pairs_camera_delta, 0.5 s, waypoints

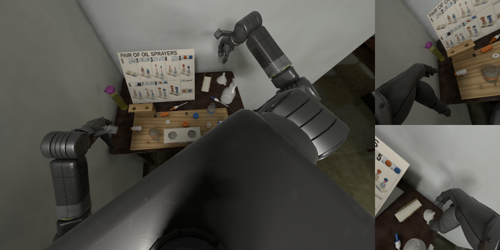R 191 -366 678, 0 43 90, -14 -89 43, 43, tips 15 18 124, 24 75 125, 6 76 125, -10 40 66, -22 39 60. L -330 41 540, 0 43 90, 36 84 -40, 96, tips 15 12 123, 21 -106 124, 4 -106 125, -13 -107 122, -28 -104 102. Base. Head -36 64. Camera 1452, 0 -43 -90

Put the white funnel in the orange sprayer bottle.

R: position x=+30 y=-5 z=+84 rotation rx=+0.1 ry=+11.3 rz=+23.2 grip=-19 thumb thumb_x=+1 thumb_y=+9 thumb_z=-1 index index_x=-1 index_y=-6 index_z=-1 middle middle_x=+0 middle_y=-8 middle_z=-1 ring ring_x=+0 ring_y=+0 ring_z=+0 little little_x=+1 little_y=+0 little_z=-1 | L: position x=+0 y=+0 z=+0 rotation rx=-0.1 ry=+0.0 rz=+0.0 thumb thumb_x=+0 thumb_y=+0 thumb_z=+0 ring ring_x=+0 ring_y=+0 ring_z=+0 little little_x=+0 little_y=+0 little_z=+0 | base forward=+0 left=+0 turn_left=+0.0 | head pan=+0.2 tilt=-0.1
